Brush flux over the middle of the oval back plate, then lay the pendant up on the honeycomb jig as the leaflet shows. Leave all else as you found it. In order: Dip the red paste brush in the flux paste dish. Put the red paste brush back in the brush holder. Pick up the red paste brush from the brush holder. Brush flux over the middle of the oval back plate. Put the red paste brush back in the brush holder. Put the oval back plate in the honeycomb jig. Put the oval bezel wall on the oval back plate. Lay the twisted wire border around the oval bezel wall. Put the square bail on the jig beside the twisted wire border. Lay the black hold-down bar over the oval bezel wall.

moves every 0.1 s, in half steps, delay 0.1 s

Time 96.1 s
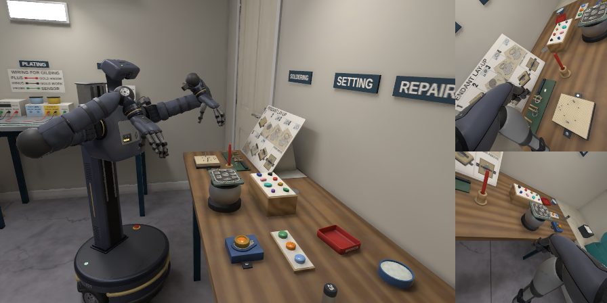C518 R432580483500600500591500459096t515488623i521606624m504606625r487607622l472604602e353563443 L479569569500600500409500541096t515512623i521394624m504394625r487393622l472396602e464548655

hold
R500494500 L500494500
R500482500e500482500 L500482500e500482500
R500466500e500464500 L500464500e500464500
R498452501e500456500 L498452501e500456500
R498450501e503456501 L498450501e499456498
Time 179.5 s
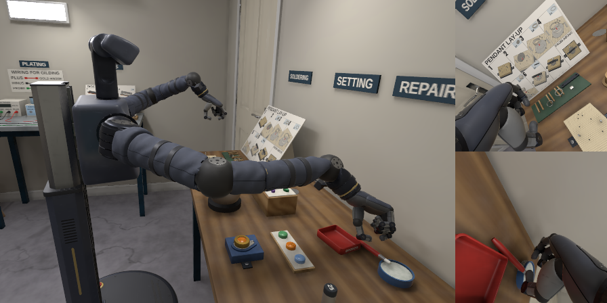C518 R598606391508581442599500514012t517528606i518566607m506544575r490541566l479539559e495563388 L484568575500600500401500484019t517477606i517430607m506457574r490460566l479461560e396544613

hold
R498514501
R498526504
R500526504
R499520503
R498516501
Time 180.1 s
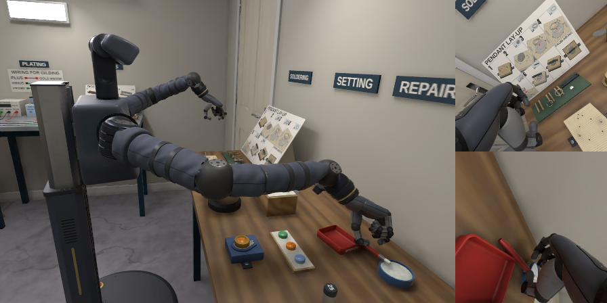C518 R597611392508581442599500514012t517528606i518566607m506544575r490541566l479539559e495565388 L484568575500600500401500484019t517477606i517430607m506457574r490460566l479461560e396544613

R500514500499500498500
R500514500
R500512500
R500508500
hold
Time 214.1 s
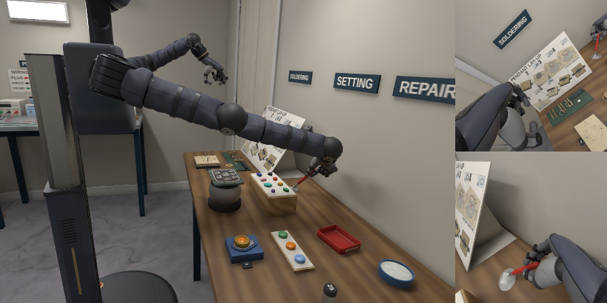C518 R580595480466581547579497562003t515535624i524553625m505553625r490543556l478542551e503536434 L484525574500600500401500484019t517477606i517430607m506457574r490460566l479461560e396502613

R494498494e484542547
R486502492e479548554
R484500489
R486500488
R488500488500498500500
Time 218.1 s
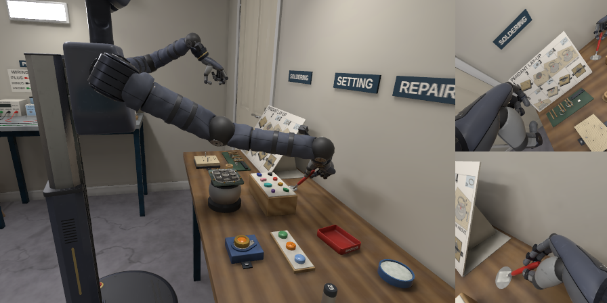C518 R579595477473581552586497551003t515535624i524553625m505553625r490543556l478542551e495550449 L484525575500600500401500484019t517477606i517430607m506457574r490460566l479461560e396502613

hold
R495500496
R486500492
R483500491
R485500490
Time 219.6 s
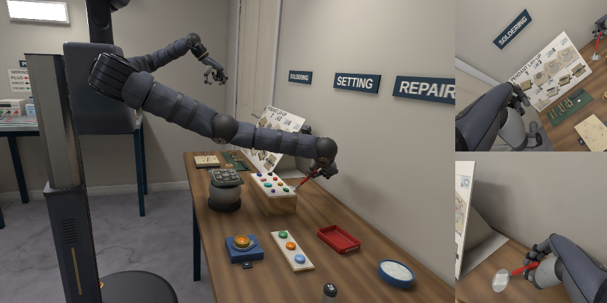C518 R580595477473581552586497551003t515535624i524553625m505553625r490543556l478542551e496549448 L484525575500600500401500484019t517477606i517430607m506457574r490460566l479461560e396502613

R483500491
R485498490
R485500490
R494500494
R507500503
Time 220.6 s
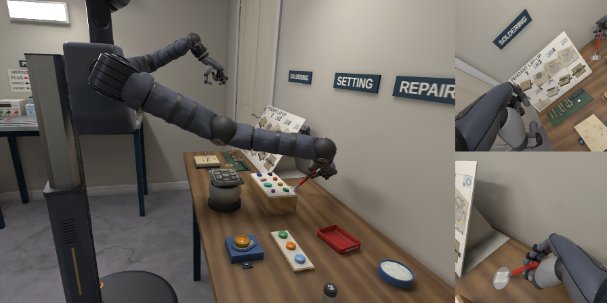C518 R580595477473581552586497551003t515535624i524553625m505553625r490543556l478542551e496549447 L484525575500600500401500484019t517477606i517430607m506457574r490460566l479461560e396502613

R495500496
R488502491
R486500492
R488498491
R488500491
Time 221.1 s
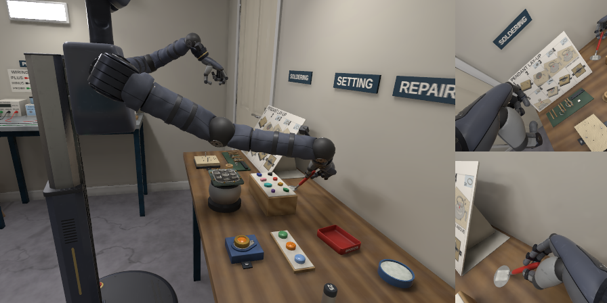C518 R578595475473581552586496550003t515535624i524553625m505553625r490543556l478542551e494552450 L484525575500600500401500484019t517477606i517430607m506457574r490460566l479461560e396502613

hold
R504500502
R513500506
R516500507
R510500506
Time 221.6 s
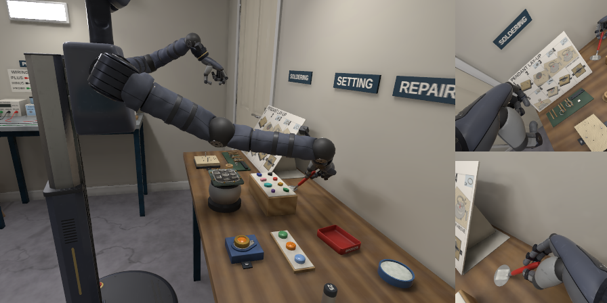C518 R579595476473581552586497551003t515535624i524553625m505553625r490543556l478542551e495550448 L484525575500600500401500484019t517477606i517430607m506457574r490460566l479461560e396502613

hold
hold
R500496500
R500478500
R497458502
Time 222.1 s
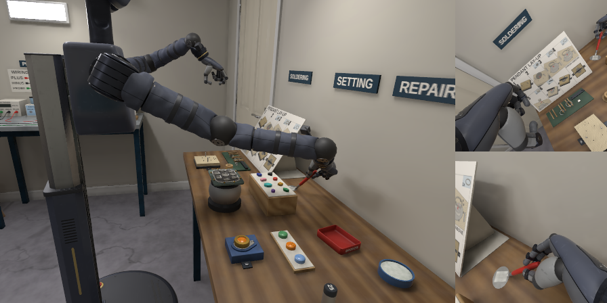C518 R580594476473581552586497551003t515535624i524553625m505553625r490543556l478542551e496550448 L484525575500600500401500484019t517477606i517430607m506457574r490460566l479461560e396502613

R481446511495500496500e482504552
R460446524491500493500e464524568
R435450539488498491500e442552563
R416452550484496489500e429570545
R406456556483494487500e424576524
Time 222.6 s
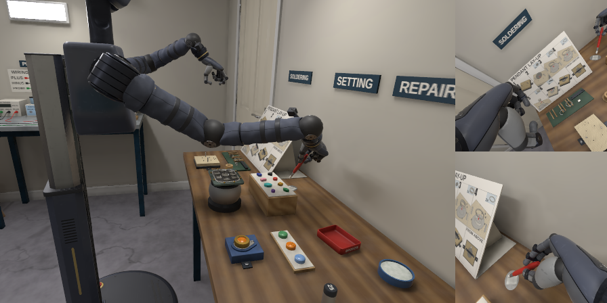C518 R567579483479588543586495551003t515535624i524553625m505553625r490543556l478542551e483560463 L484525575500600500401500484019t517477606i517430607m506457574r490460566l479461560e396502613

R399462560483494487500e426576505
R395470565482494485500e431572485
R393476566482494485500e438564467
R391484567482494485500e452554451
R390488566480494486500t497510497m500492495e469544444
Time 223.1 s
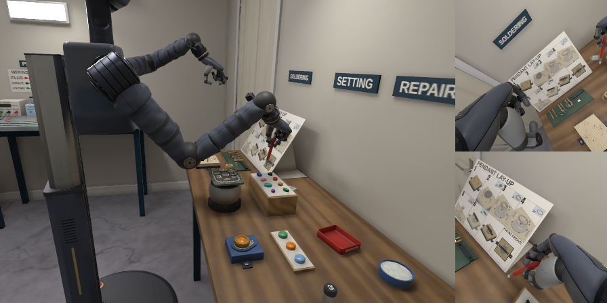C518 R539571500493596526582491556003t515535624i524553625m505553625r490543556l478542551e465578458 L484525575500600500401500484019t517477606i517430607m506457574r490460566l479461560e396502613

R390492566480494486500e487530440
R390494566480494486500e507514442
R395500562480494486500e522500454
R406506556483494487500e528490469
R426508544488496491500e527486484
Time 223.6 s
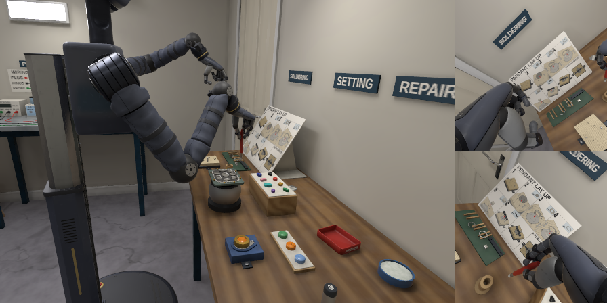C518 R510570516507600507578490562003t515535624i524553625m505554625r490543556l478542551e468581445 L484525575500600500401500484019t517477606i517430607m506457574r490460566l479461560e396502613

R450508530492496495500e524486493
R474506515496498498500e514490496
R492502502
hold
hold
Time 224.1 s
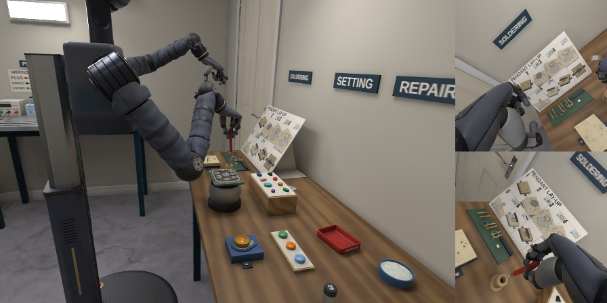C518 R504571520510599504577490563003t515535624i524553625m505554625r490543556l478542551e471579444 L484525575500600500401500484019t517477606i517430607m506457574r490460566l479461560e396502613

R502516499502498511500e506498487
R503532498503498517500e511498472
R502542496503500512500e510500462
R501548497e506502459
R500548500e496506465
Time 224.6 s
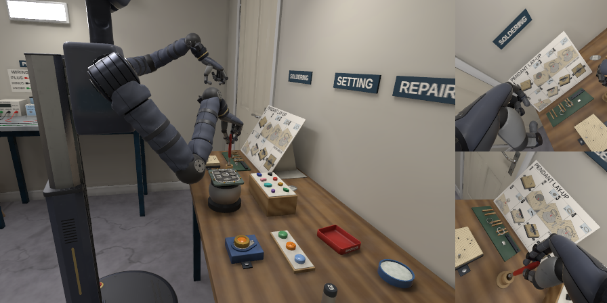C518 R504581520501600505577496563003t515535624i524553625m505554625r490543556l478542551e473579437 L484525575500600500401500484019t517477606i517430607m506457574r490460566l479461560e396502613

R498544501e488510477
R498532501
R499522498t499508498m500493497
R502510499t499503499i500499500m500498499
Rt500499500i500501500m500501500
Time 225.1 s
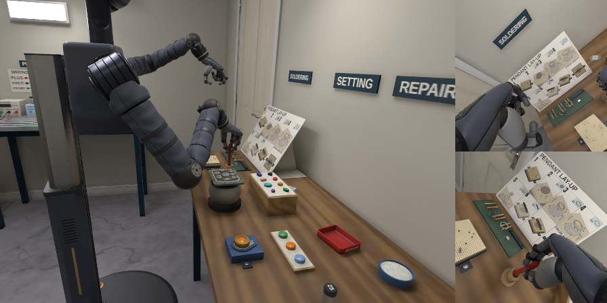C518 R504588520501600505577496563004t515535624i524553625m505554625r490543556l478542551e470581433 L484525575500600500401500484019t517477606i517430607m506457574r490460566l479461560e396502613

Rt500498500i500502500m500502500
Rt500497500i500504500m500503500
Rt500496500i500505500m500504500
Rt500492500i500511501m500511500r500498504l500498504
Rt500495500l500499503
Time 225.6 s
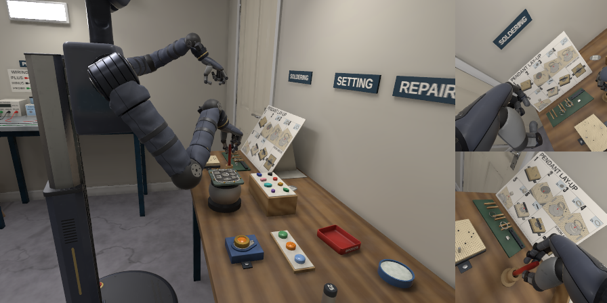C518 R504588520501600505577496563020t515528625i524562625m505564625r490542558l478541553e471580433 L484525575500600500401500484019t517477606i517430607m506457574r490460566l479461560e396502613

Ri500507500m501506500r500498507l501498505
Rr500499504l500500503
Rr500500504l500500503
Rr500500502l500500502
Rr500500502
Rr500500502l501500501
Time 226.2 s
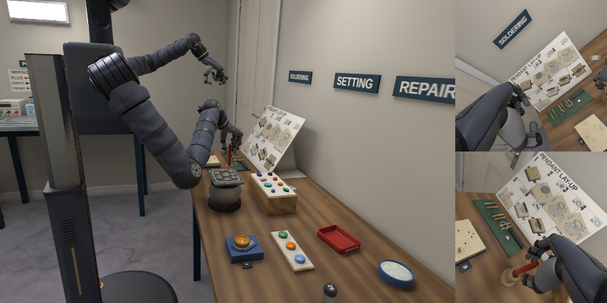C518 R504588520501600505577496563026t515526624i524567625m506567625r490541565l479540558e471580433 L484525575500600500401500484019t517477606i517430607m506457574r490460566l479461560e396502613

Rl501500501
Rr500499501
Rl500499501
hold
Re528482481
Re556458464
Re562448463
Re559444467
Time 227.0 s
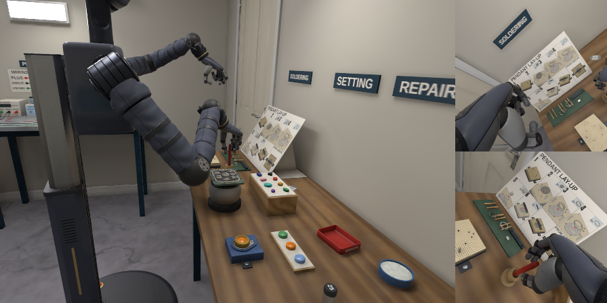C518 R504588520501600505577496563026t515526624i524567625m506567625r490540566l479539559e480573428 L484525575500600500401500484019t517477606i517430607m506457574r490460566l479461560e396502613

Re558440472
Re554436477
Re549434480
Re545432485
Re541432490
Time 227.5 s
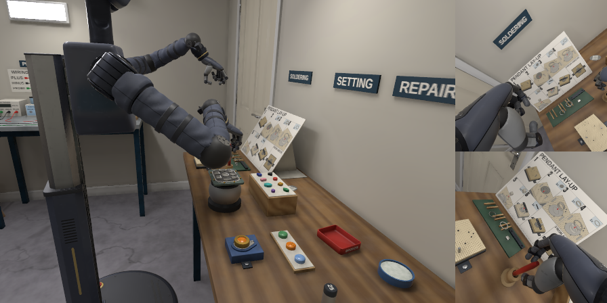C518 R504588520501600505577496563026t515526624i524567625m506567625r490540566l479539559e494555422 L484525575500600500401500484019t517477606i517430607m506457574r490460566l479461560e396502613

Re526454496
hold
hold
R500496500
R500484500
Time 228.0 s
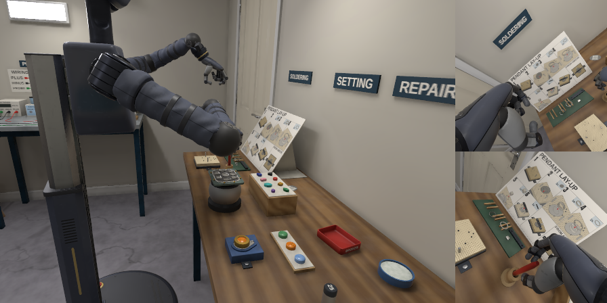C518 R504587520501600505577496563026t515526624i524567625m506567625r490540566l479539559e498549422 L484525575500600500401500484019t517477606i517430607m506457574r490460566l479461560e396502613

R500468500
R500454500
R497450499
R497456499
R500466500
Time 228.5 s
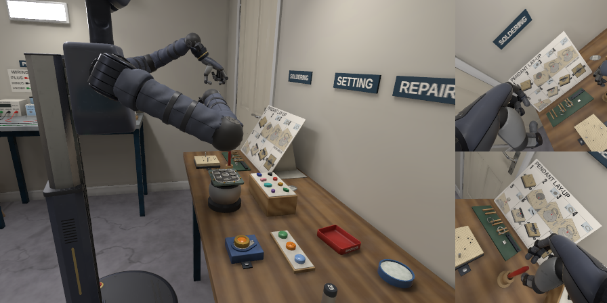C518 R503577520501600505577496563026t515526624i524567625m506567625r490540566l479539559e500545423 L484525575500600500401500484019t517477606i517430607m506457574r490460566l479461560e396502613

R500482500
R500494500
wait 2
Ri500501500
Rt500496501i499506502m500497498
Rt500484502i497518503m499484486
Rt500472501i495527501m499477468
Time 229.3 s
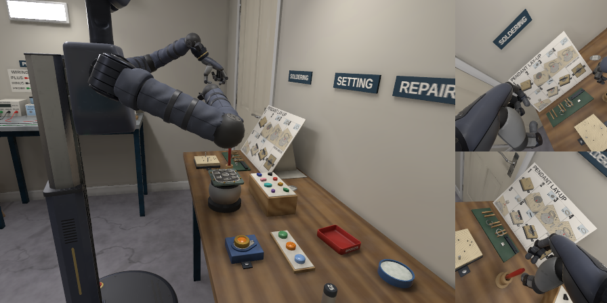C518 R504574520501600505577496563032t515521626i523575627m506560621r490540566l479539559e500544424 L484525575500600500401500484019t517477606i517430607m506457574r490460566l479461560e396502613

Rt500469498i495530497m500482457
Rt500477496i494520495m501494467
hold
Rm500501494
Rm500500498
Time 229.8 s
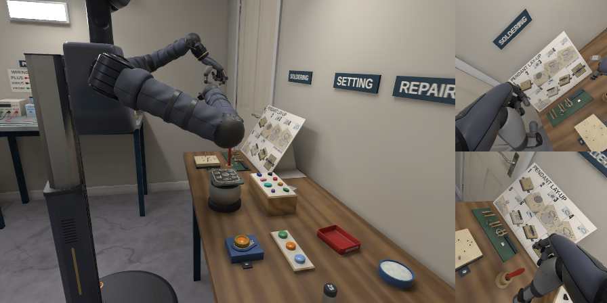C518 R504574520501600505577496563070t515488623i515602625m506544575r490540566l479539559e500544423 L484525575500600500401500484019t517477606i517430607m506457574r490460566l479461560e396502613

hold
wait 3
R520504490500498500500t501508501i500497500
R544510481500496500500t501516501i500489500e501488467
R569516468500494500500t500515499
R588520459498492501500t500513493i500494498
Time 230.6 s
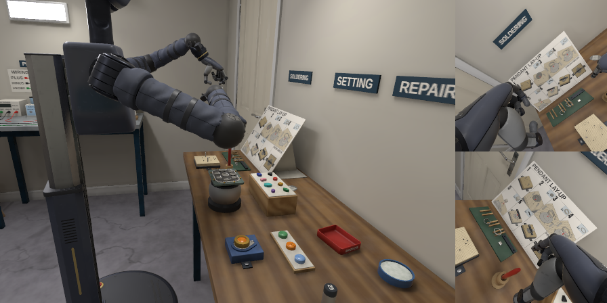C518 R512576516501600505575496566050t516502624i515591626m506544574r490540566l479539559e500542417 L484525575500600500401500484019t517477606i517430607m506457574r490460566l479461560e396502613

R601524454497492499500i500494490
R607524453497492499500t500503494i500495492
R609524452498492501500t500502495i500496492
R609526452500492500500t500504497i500499501m500500499
R607532453499492498500t499501499i500500499m501500500
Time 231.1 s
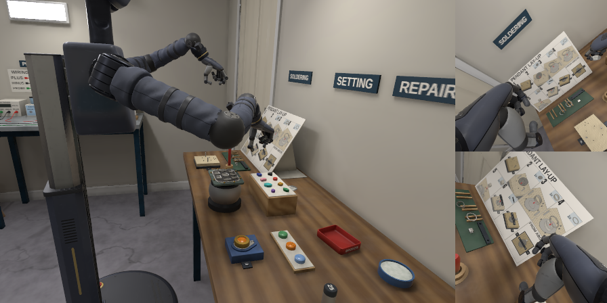C518 R542583503500600503570498572038t516511614i515584617m506544574r490540566l479539559e499539408 L484525575500600500401500484019t517477606i517430607m506457574r490460566l479461560e396502613

R600534457497492499500m501500500
R584538466497492499500m500500501e506494515
R569544475499494498500i500500499m499500500e505502520
R555558479499496498500
R542570480
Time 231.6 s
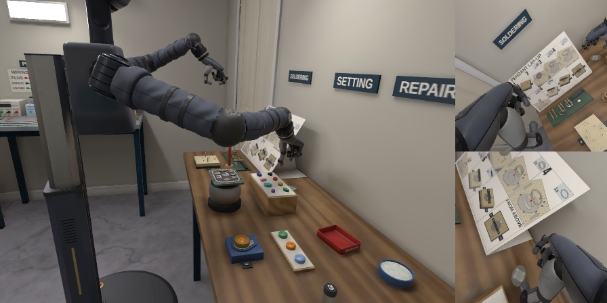C518 R563594494500600501565500576038t515511615i515584615m506544574r490540566l479539559e500541412 L484525575500600500401500484019t517477606i517430607m506457574r490460566l479461560e396502613

R527562484499498498500
R514546489
R506524494
hold
hold
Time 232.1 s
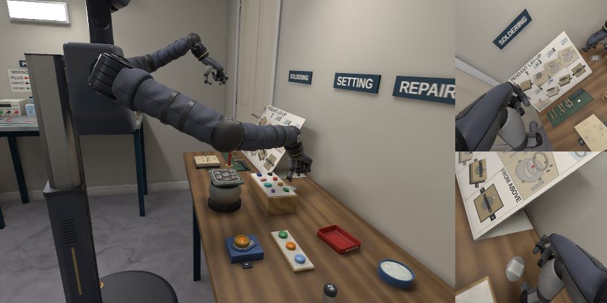C518 R568606491500600500564500577038t515510615i515583615m506544574r490540566l479539559e499545416 L484525575500600500401500484019t517477606i517430607m506457574r490460566l479461560e396502613

hold
R498516504
R497534507
R495540508
R495534508500502500500
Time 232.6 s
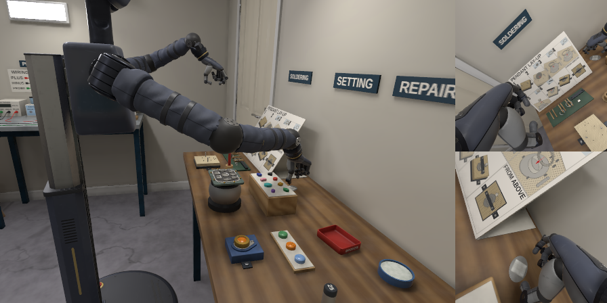C518 R568611492500600500564500577038t515510615i515583615m506544574r490540566l479539559e498547418 L484525575500600500401500484019t517477606i517430607m506457574r490460566l479461560e396502613

R498528504
R500520500
R499518498
R498518501
R499514498
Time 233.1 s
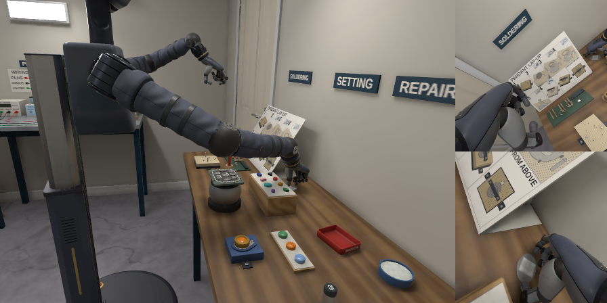C518 R567617493500600500565500576038t515510614i515583615m506544574r490540566l479539559e497549420 L484525575500600500401500484019t517477606i517430607m506457574r490460566l479461560e396502613

R499514498t501501498i500499499
Rt501503500i500496500
Rt501507500i500493499m500500497r500500497l500501498
Rt501508499i501492498l501500497
Rt501508499m500500497r500500497l501501497
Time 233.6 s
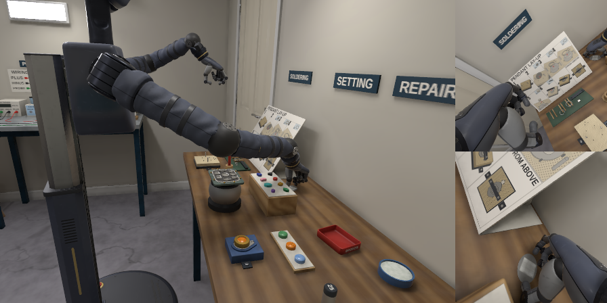C518 R567617493500600500565500576034t514512613i515579614m506544572r490540564l479539558e497550420 L484525575500600500401500484019t517477606i517430607m506457574r490460566l479461560e396502613

Ri500497499m501500497r500500497l501501498
Rt501507499i500496499m501500497r500500497l500500498
Rm500500497r500500497l500500498
Ri501496499m500500497r500500497l500500498
R500504500i501496498m500500497l500501498
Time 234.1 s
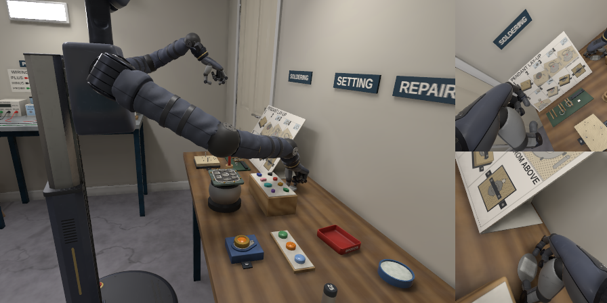C518 R567618493500600500565500576033t515513612i516578613m506544567r491540559l479540554e497550420 L484525574500600500401500484019t517477606i517430607m506457574r490460566l479461560e396502613

R500496500m500500497r500501498l500501498
R501484502t501507499m500500497l500501498
R502474499
R499468498i500494499m500501498r499501499l500501499
R497464499
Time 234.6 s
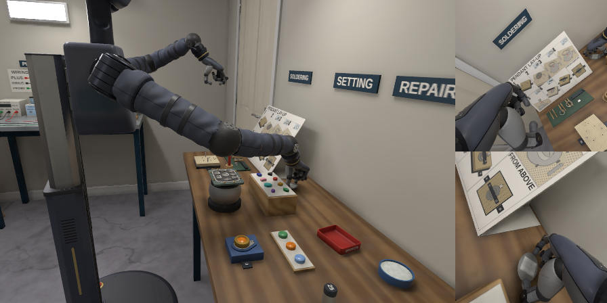C518 R567612493500600500565500576033t515514612i515579612m506544563r490541557l478542551e498548418 L484525575500600500401500484019t517477606i517430607m506457574r490460566l479461560e396502613

R500470500e506482490
R503486501t500506499r500501499
hold
R498500501
hold
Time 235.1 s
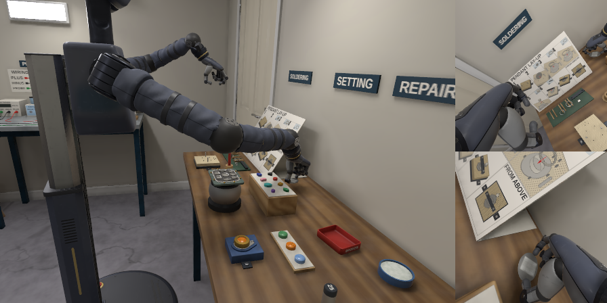C518 R567609493500600500565500576033t515514612i515579612m506545562r490542556l478542551e499546417 L484525575500600500401500484019t517477606i517430607m506457574r490460566l479461560e396502613

hold
R502480503
R502458508
R496438512500502500500
R482430513500504500500
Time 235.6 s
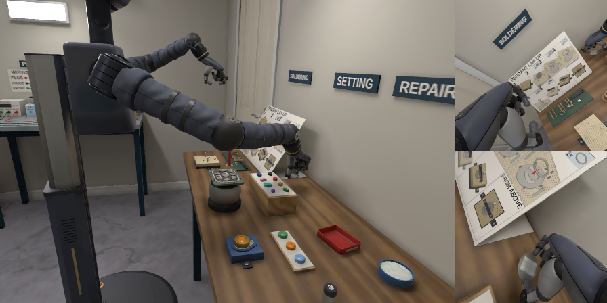C518 R567599495500600500566500575033t515514612i515579612m506545562r490542556l478542551e500543416 L484525575500600500401500484019t517477606i517430607m506457574r490460566l479461560e396502613

R467422515500506500500
R452420517500506500500
R444428524500508500500e506472483
R442444532501510502500t499506498i502493498r500501499
R434458546501512502500
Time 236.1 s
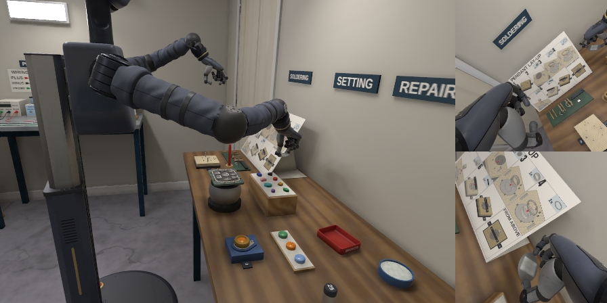C518 R553581502500600501572499569033t515514611i516579612m506545562r490543556l478542551e501536411 L484525574500600500401500484019t517477606i517430607m506457574r490460566l479461560e396502613

R428468555499516503500
R421478559498516501500
R418484558500516500500
R417490556501516502500
R416494555501516502500e504506554
